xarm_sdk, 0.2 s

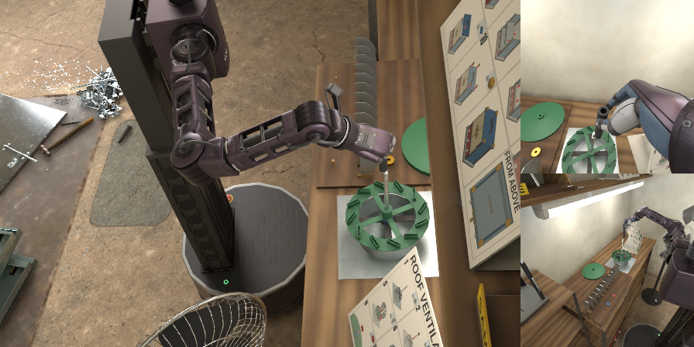R 475 -453 364, 23 45 -86, 90 -44 1, 6, tips 13 25 104, 13 49 105, 6 38 53, -8 36 47, -18 35 43. Base. Camera 379 -1284 1356, -13 62 -77, 98 -2 -18
arm.set_servo_cartesian([474.6, -452.7, 364.0, 179.2, -30.2, 64.0])
arm.set_gripper_position(61)
arm.move_thumb(13.4, 25.4, 104.1)
arm.move_index(13.1, 49.4, 105.3)
arm.move_middle(5.8, 38.2, 52.5)
arm.move_ring(-8.1, 35.7, 47.4)
arm.move_little(-18.3, 35.0, 43.0)
base.move(0.0, 0.0, 0.0)

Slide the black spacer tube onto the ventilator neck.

arm.set_servo_cartesian([479.1, -443.8, 361.5, 178.5, -30.3, 64.4])
arm.set_gripper_position(0)
arm.move_thumb(14.0, 39.9, 100.1)
arm.move_index(15.6, 35.0, 99.8)
arm.move_middle(5.8, 38.2, 52.4)
arm.move_ring(-8.2, 34.9, 48.1)
arm.move_little(-17.9, 34.6, 43.0)
